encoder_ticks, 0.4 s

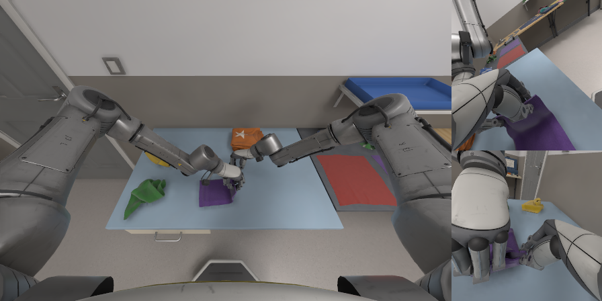R joints 79 43 -122 93 17 12 88, 564 -45 860, -32 23 -92, 54 84 2, 0, tips 17 41 135, 28 57 136, 5 48 133, -11 51 132. L joints 83 36 -123 104 -6 -1 85, 472 -39 866, -7 -7 -100, -7 100 -6, 4, tips 18 -44 132, 24 -63 135, 7 -65 136, -11 -61 132. Torso joints 802. Base. Head 0 48. Camera 136 -1 1498, 67 0 -75, 0 -100 0
2944,2543,659,3103,2245,2182,3054,0,17,41,135,28,57,136,5,48,133,-11,51,132,2990,2455,652,3229,1981,2032,3018,4,18,-44,132,24,-63,135,7,-65,136,-11,-61,132,802,0,0,2048,2047,2594

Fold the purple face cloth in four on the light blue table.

3083,2431,529,3074,2228,2217,3093,0,20,65,126,22,42,131,6,46,132,-11,52,132,2946,2510,689,3250,1957,2041,2992,0,19,-57,127,23,-54,132,6,-57,132,-11,-59,131,802,0,0,2048,2048,2594
